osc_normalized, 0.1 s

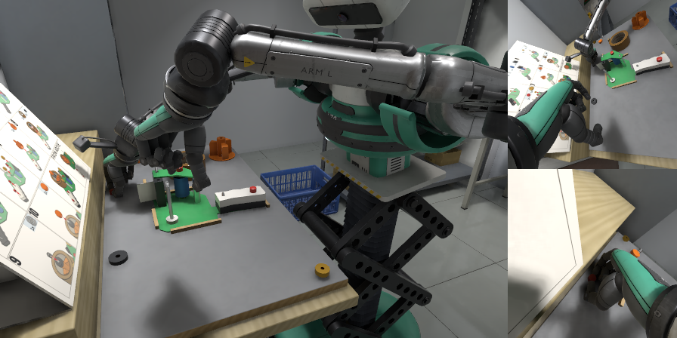R 655 -175 14, 17 4 -99, 26 -97 1, 6, tips 17 32 105, 18 62 106, 6 43 73, -10 40 65, -21 39 59. L 526 199 213, 1 -1 -100, -35 94 -1, 37, tips 15 -11 113, 15 -83 114, 7 -44 74, -10 -40 66, -21 -39 60. Base. Camera 587 643 440, -33 -84 -43, -93 36 -1

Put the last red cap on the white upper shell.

[0.000, 0.000, 0.000, 0.000, 0.000, 0.000, 0.96, 0.001, 0.016, -0.004, 0.001, -0.014, -0.002, -0.001, 0.000, -0.018, -0.001, 0.000, -0.017, -0.001, -0.001, -0.015, 0.000, 0.000, 0.000, 0.000, 0.000, 0.000, 0.23, 0.000, 0.000, 0.000, 0.000, 0.000, 0.000, 0.000, 0.000, 0.000, 0.000, 0.000, 0.000, 0.000, 0.000, 0.000, 0.000, 0.000, 0.000]
